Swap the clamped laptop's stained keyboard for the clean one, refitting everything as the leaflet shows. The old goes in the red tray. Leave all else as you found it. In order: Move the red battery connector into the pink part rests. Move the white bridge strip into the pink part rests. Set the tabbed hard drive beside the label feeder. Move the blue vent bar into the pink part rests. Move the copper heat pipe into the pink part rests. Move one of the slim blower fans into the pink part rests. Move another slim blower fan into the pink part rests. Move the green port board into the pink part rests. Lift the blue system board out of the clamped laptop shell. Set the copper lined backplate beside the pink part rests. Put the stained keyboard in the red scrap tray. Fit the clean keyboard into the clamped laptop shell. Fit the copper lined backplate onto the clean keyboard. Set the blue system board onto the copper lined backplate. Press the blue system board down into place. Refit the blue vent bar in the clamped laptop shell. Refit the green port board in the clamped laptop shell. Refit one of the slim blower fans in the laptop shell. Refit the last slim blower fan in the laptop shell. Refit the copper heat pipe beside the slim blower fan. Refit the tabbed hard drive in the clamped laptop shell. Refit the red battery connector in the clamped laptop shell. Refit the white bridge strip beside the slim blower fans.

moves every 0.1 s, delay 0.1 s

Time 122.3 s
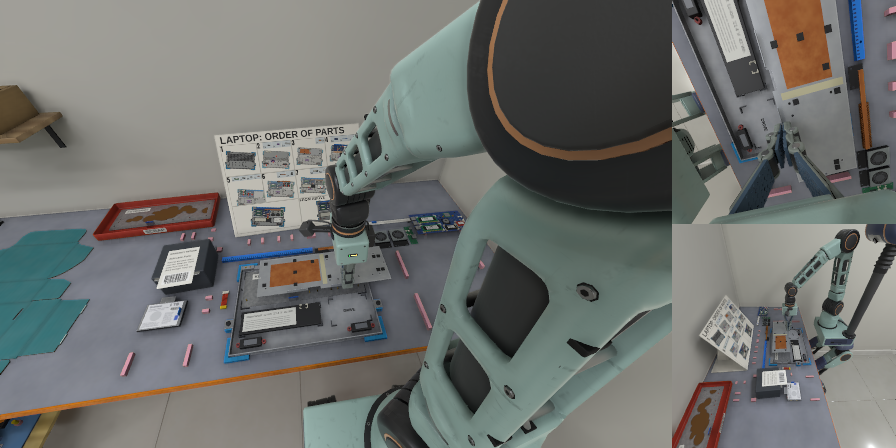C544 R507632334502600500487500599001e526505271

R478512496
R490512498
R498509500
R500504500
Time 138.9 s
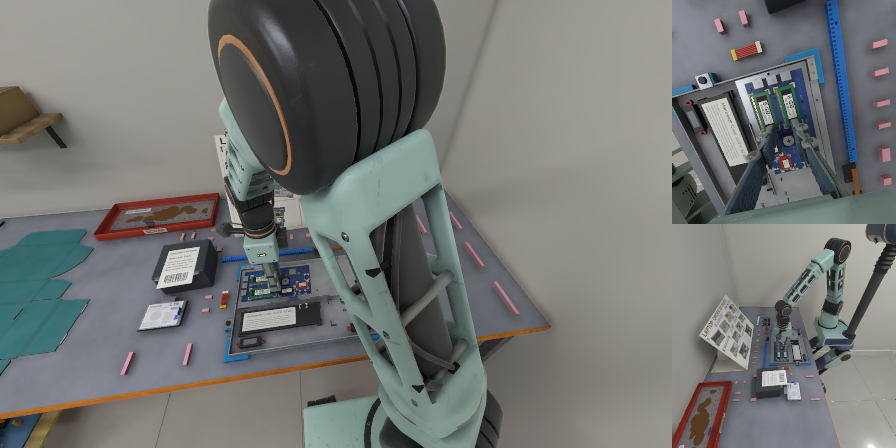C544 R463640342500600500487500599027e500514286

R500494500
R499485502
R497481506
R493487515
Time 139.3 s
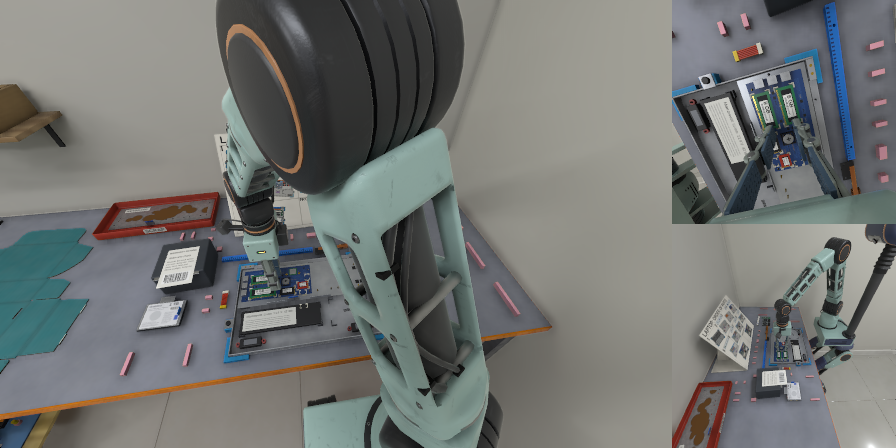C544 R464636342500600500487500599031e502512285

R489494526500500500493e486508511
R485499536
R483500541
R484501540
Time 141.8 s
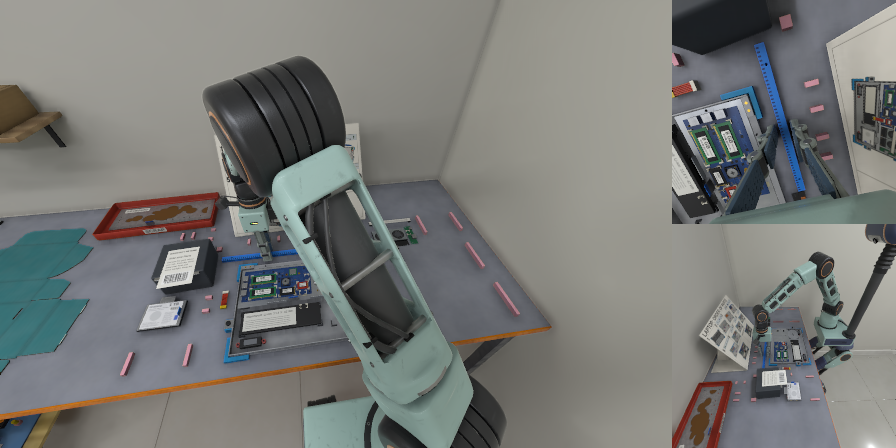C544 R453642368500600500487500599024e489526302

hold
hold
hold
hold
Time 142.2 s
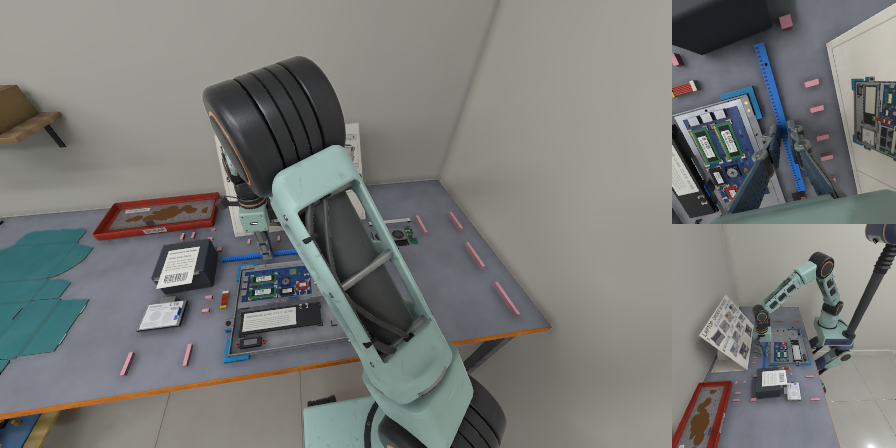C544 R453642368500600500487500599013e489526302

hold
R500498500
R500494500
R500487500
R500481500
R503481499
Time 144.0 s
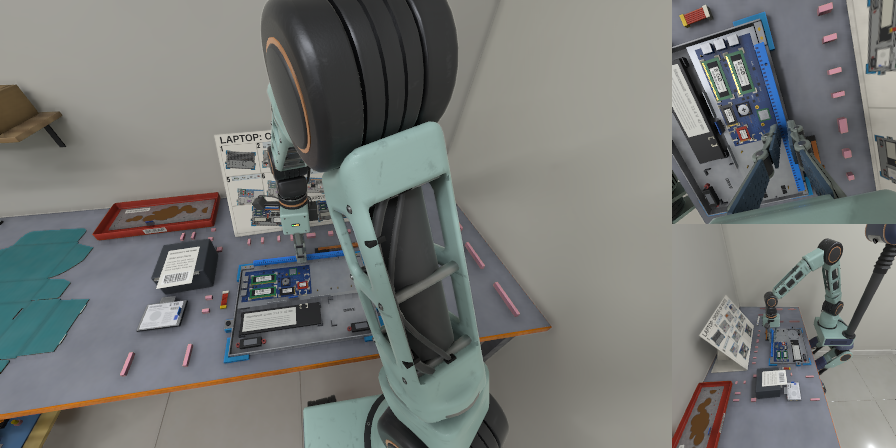C544 R479636359500600500487500599013e504515293

hold
hold
hold
R500501500
R500503500
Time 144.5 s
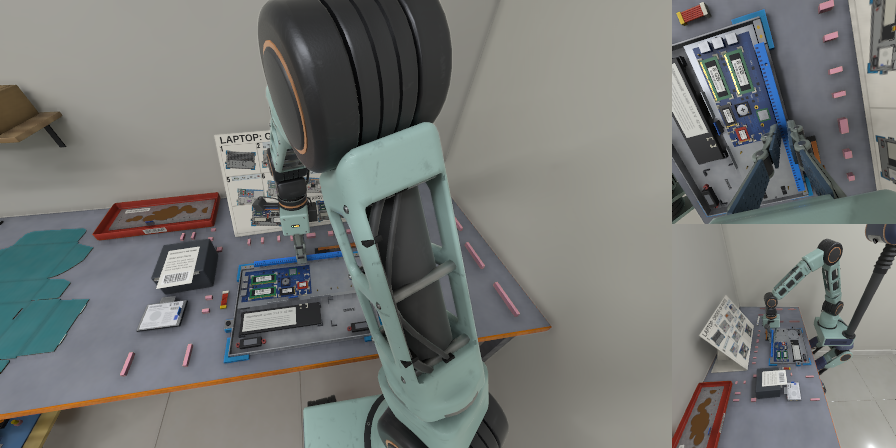C544 R479637359501600500487500599013e504515293

R500506500
R500508500
R500510500
R500511500
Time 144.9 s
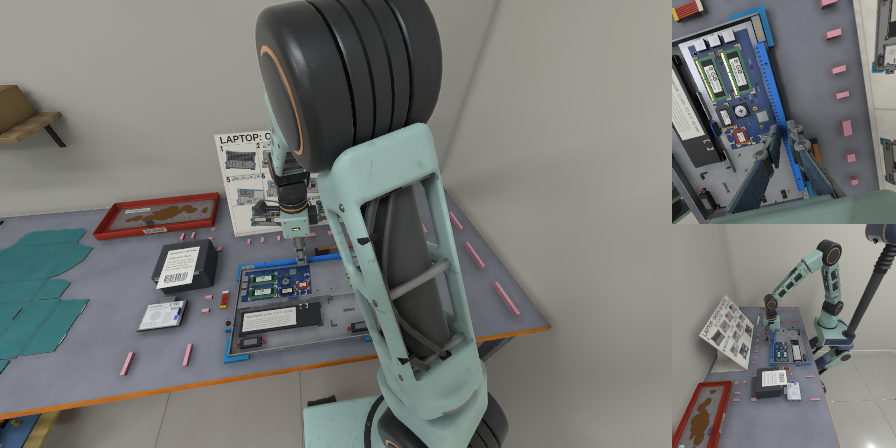C544 R479639359501600500487500599013e503516294

R500511500
R500515500
R500517500
R500518500
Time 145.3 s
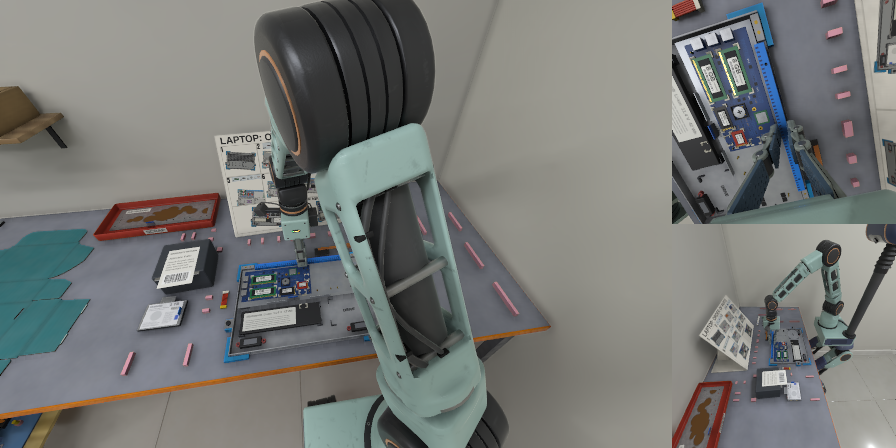C544 R479641360500600501487500599013e502516296

hold
hold
R500515500
R500513500
R500508500
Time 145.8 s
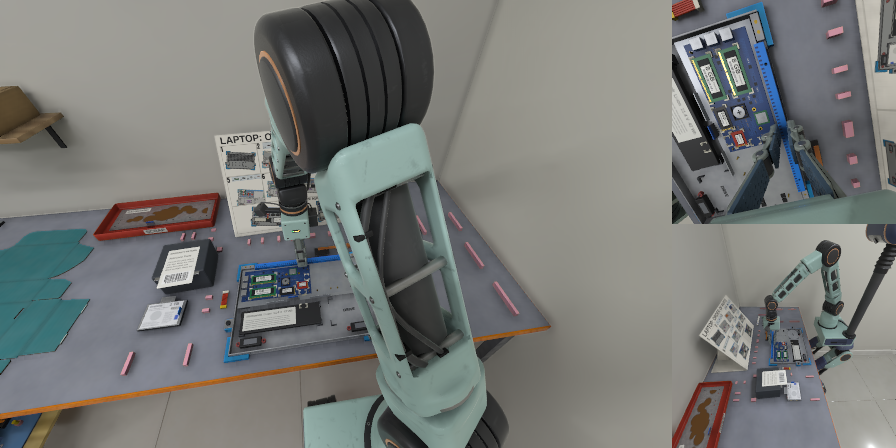C544 R479641360500600500487500599013e502516296

R500504500
R500502500
R500501500500500500510
hold
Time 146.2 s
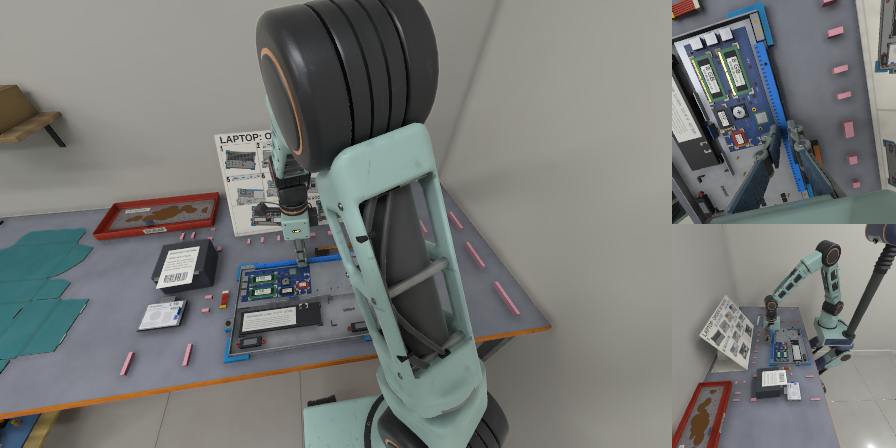C544 R479640359500600500487500599013e503516295

hold
hold
hold
hold
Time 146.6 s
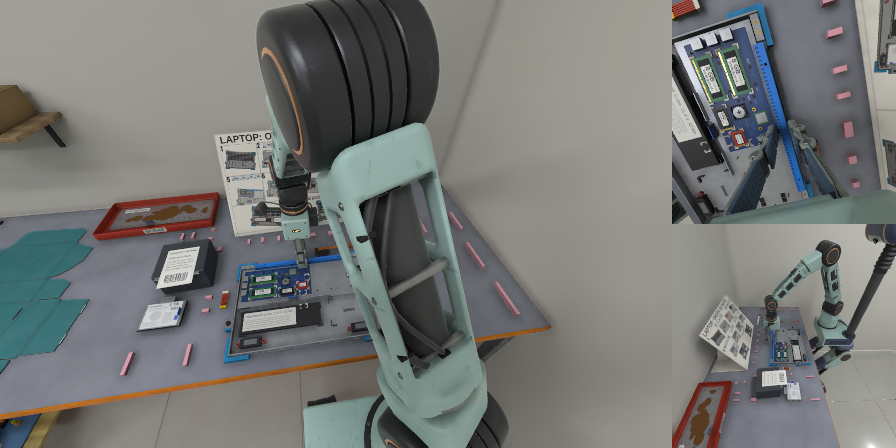C544 R479640359500600500487500599022e503516295

R500499500
R500495500500500500536
R501486500
R503478501
R511478504
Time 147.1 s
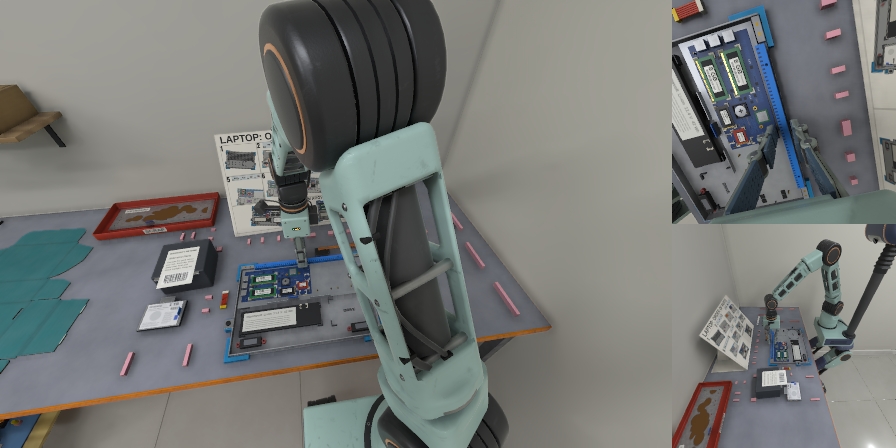C544 R480638359500600500487500599030e504515293

R522484508500500499500
R536492513500500498500
R546498516500500497500e507500505
R551500518500500497500e506501508
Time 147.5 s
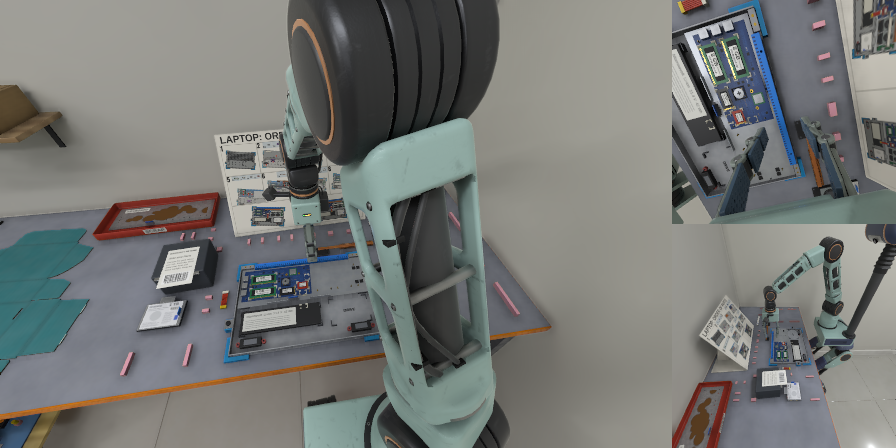C544 R491630363502600501487500599059e509513292

R550500518
R551500518500500497500
R552501518501500497500
R551500519501500497500
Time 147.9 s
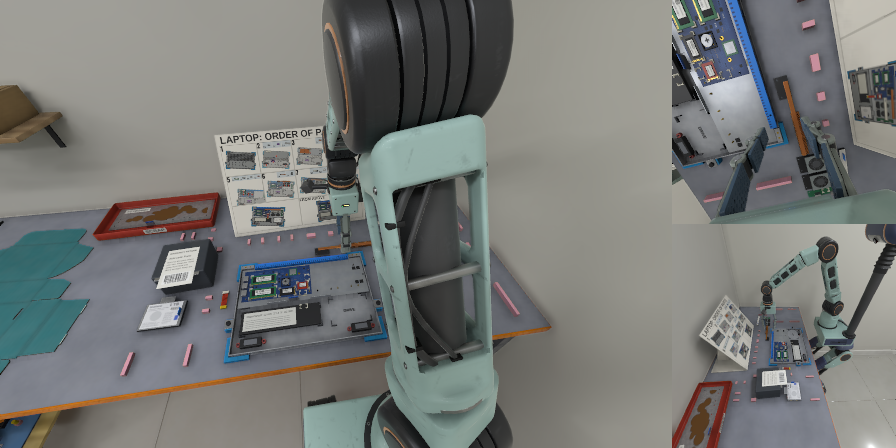C544 R511631370505600500487501599059e512514296

R552500519501501497500
R551500518501500497500
R551500518501500497500
R552500519501500497500e508509519
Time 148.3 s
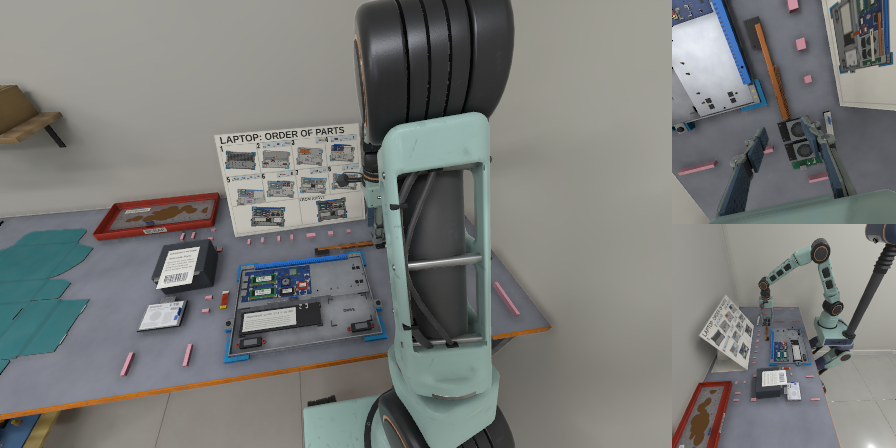C544 R533631377509600501487500599059e518516302

R550501518500500497500
R547501517501500497500
R543504515501500497500
R531509511
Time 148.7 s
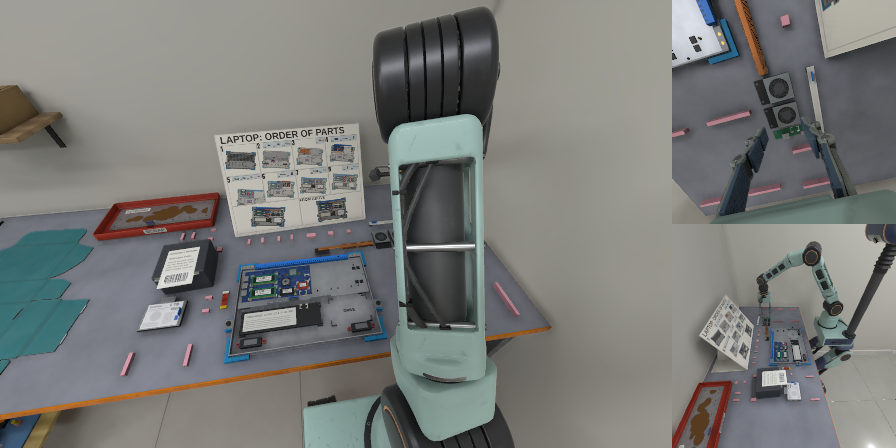C544 R555631385512599501487500599059e522520310

R518515506
R508517503
R502514501
R499510500
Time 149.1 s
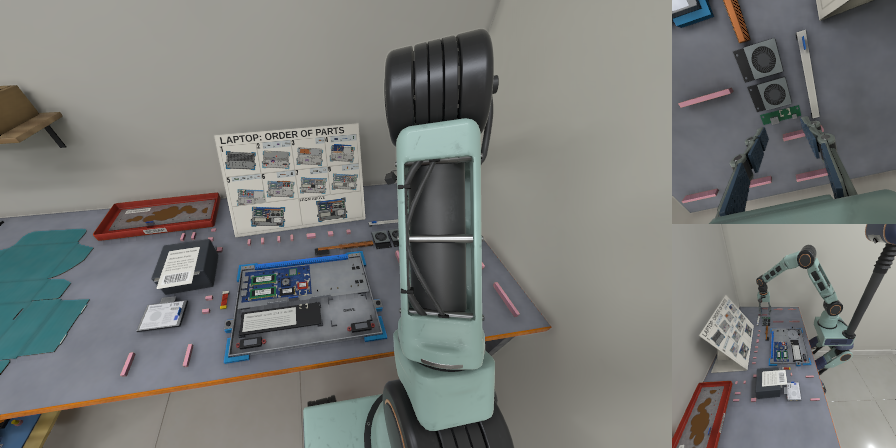C544 R565637388514599501487500599059e526524317

R499505500
hold
hold
hold
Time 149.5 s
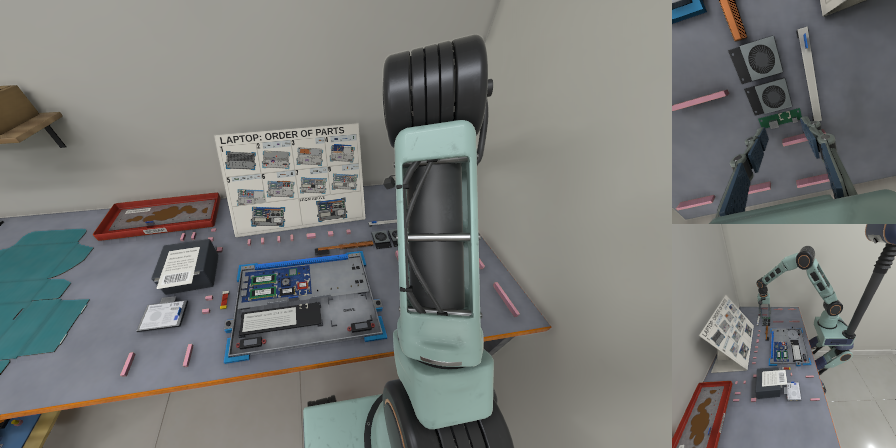C544 R565639388514599502487500599059e526525317

R500502500
R500504500
R500507500
R500508501
R500507501500501499500
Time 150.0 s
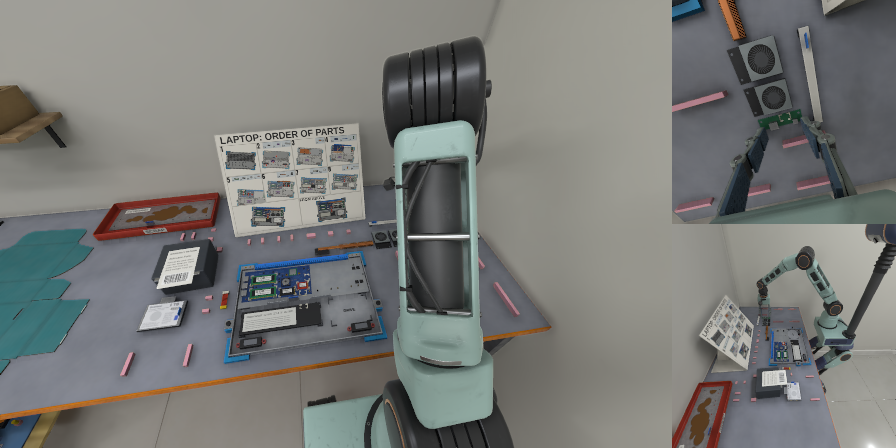C544 R565641388514599502487500599059e526525318

R500504500
hold
hold
R500500500500500500478
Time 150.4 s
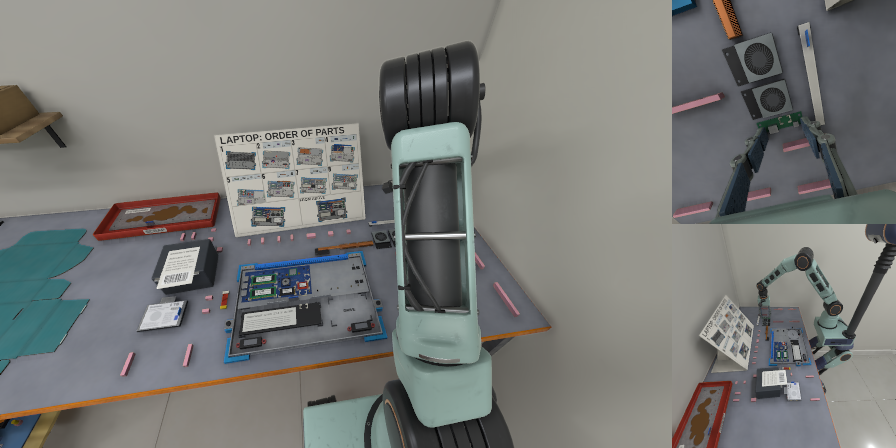C544 R565643388515599502488500599059e525526319

hold
hold
R500500500
hold
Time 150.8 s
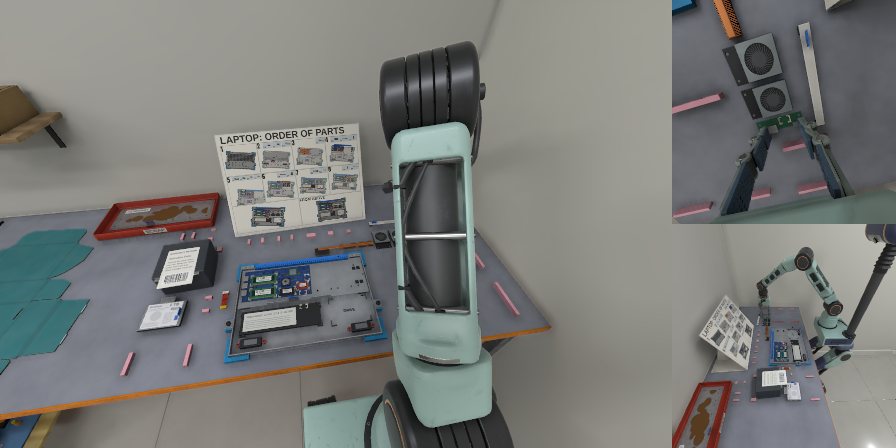C544 R565643388515599502488500599048e525526319

hold
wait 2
R500498500
R500494500
R500487500
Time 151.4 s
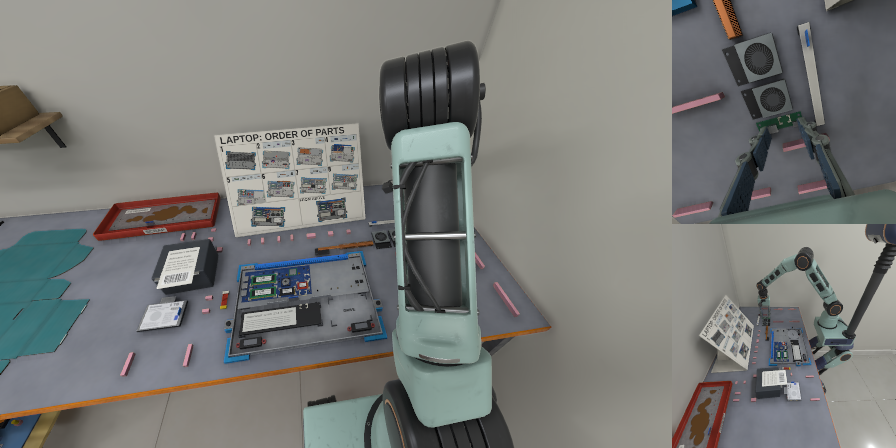C544 R565642388515599502488500599048e525526318

R499481500
R497478498
R493480493
R484488485
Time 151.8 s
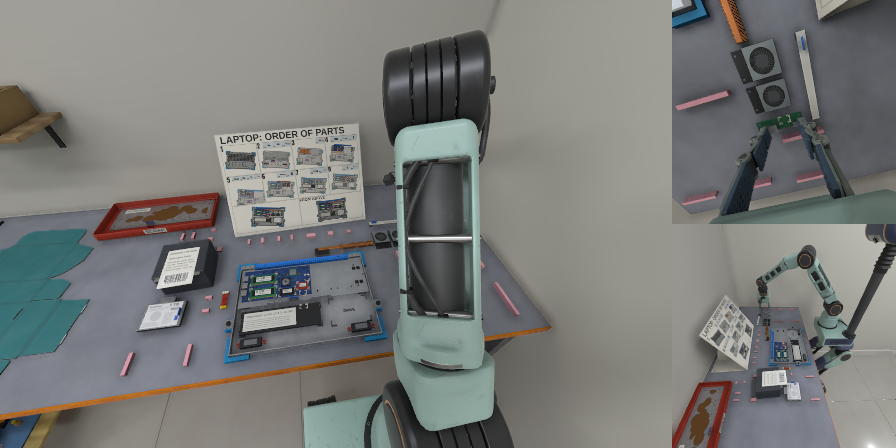C544 R564634388515599502488500599048e525522314

R475494478e488487478
R467498473e486486474
R464499469e488485472
R462500467
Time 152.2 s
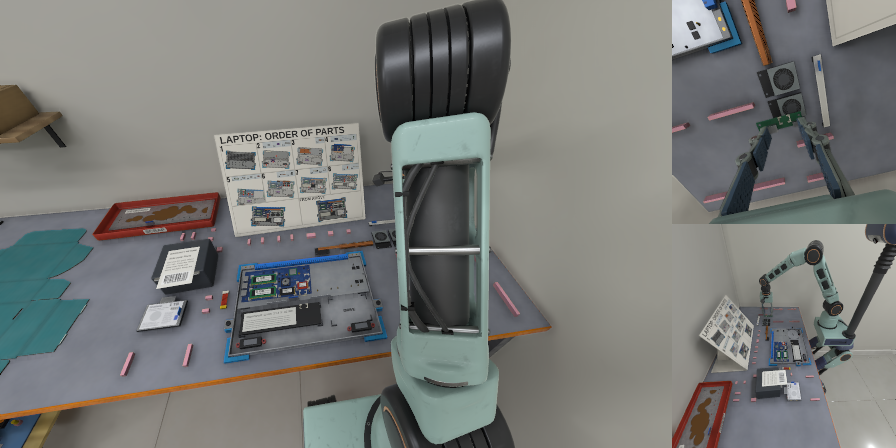C544 R552631378515599502488500599048e520515303

R462500467
R462500467
R463500467
R463500467
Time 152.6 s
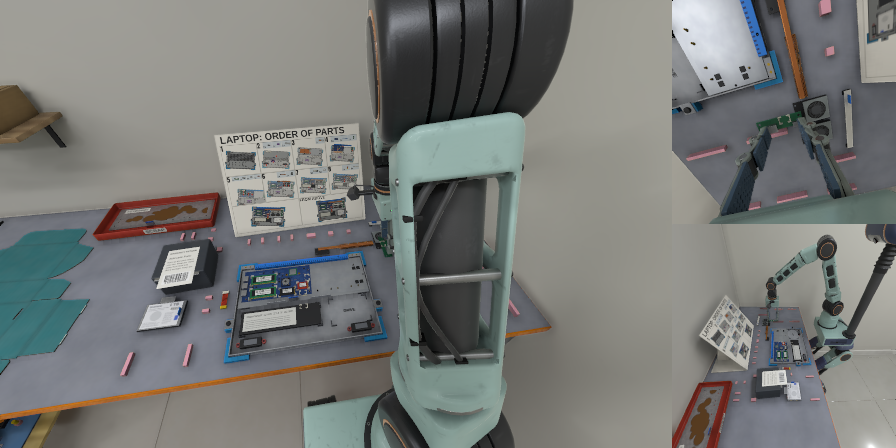C544 R537631365515599502488500599048e518511293

R465501469
R471505476
R479509482
R488511490
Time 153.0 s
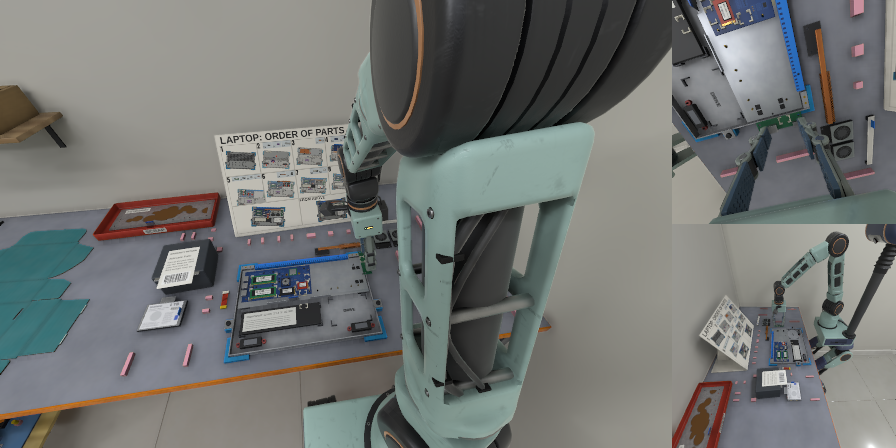C544 R522632353515599502488500599048e518508283

R495512496
R499509499
R500504500
hold
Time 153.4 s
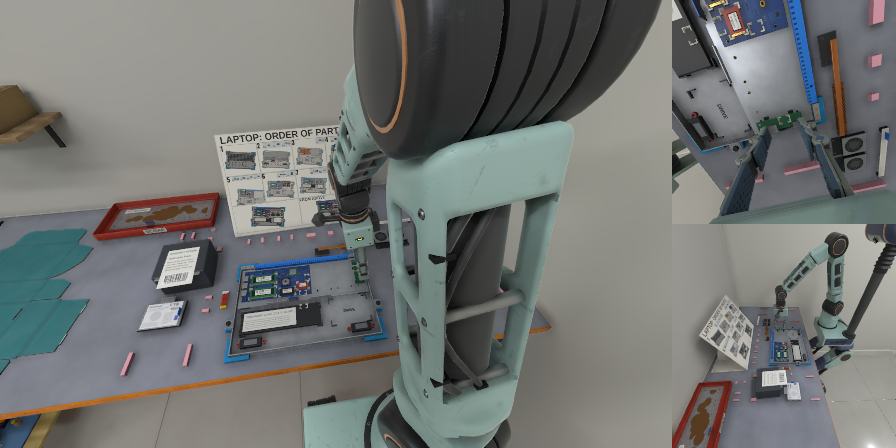C544 R519637350515599502488500599048e517509284

R500501500
hold
hold
hold
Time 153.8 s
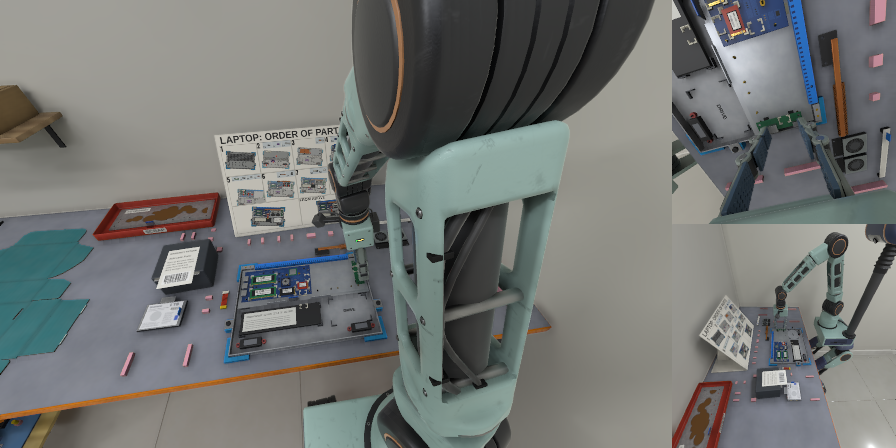C544 R519637350515599502488500599048e516509285

R500501500500499500500
R500502500
R501505500
R501508500
R500509500
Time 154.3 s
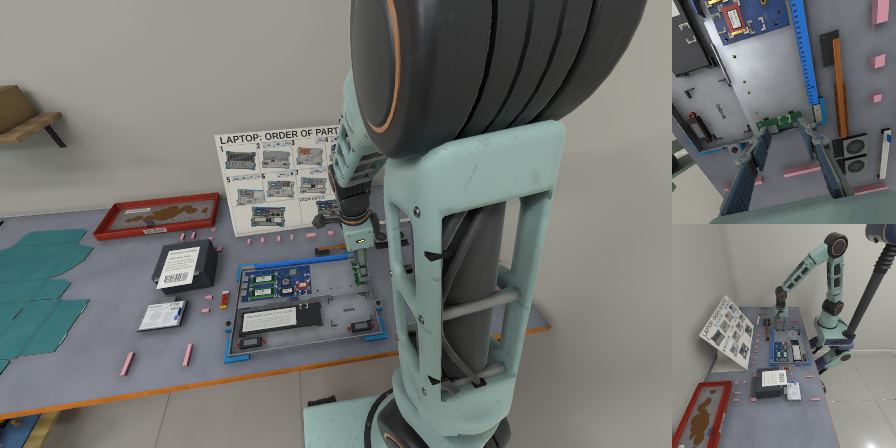C544 R519639350515599502487500599048e516509286

R500509500
R500512500
R500515500500500500500
R500517500
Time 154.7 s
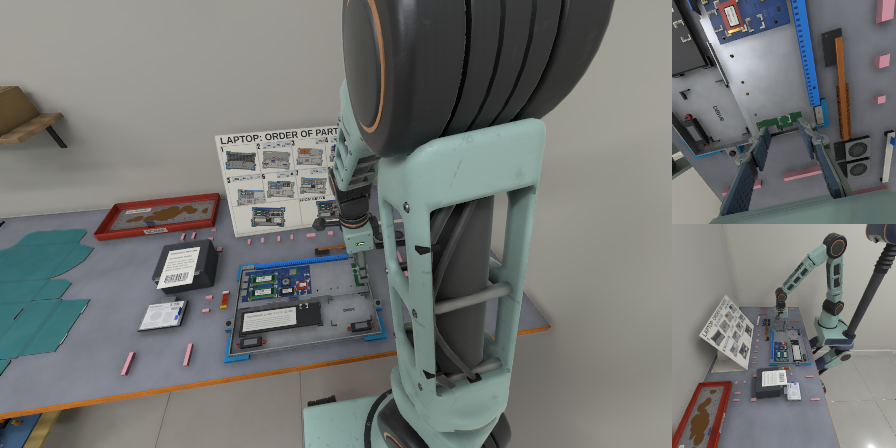C544 R519640351515599502487500599048e515510288

R500518500
hold
hold
R500516500
R500514500
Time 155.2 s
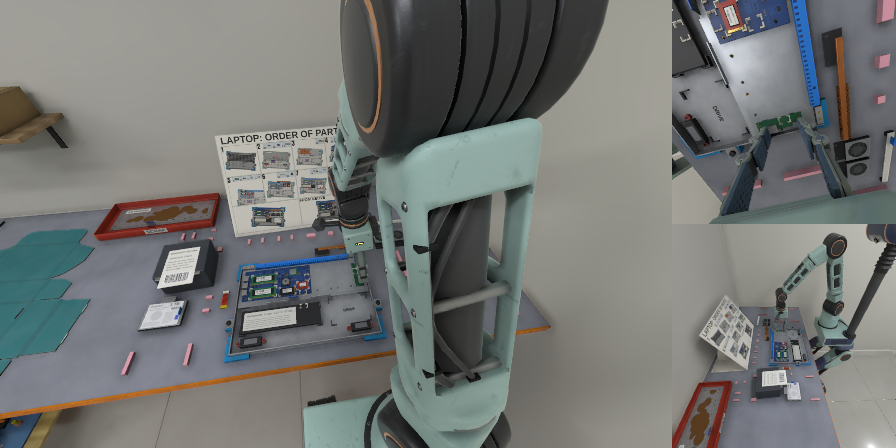C544 R519640351515599502487500599048e515510288

R500509500
R500505500
R500503500
R500501500500500501510
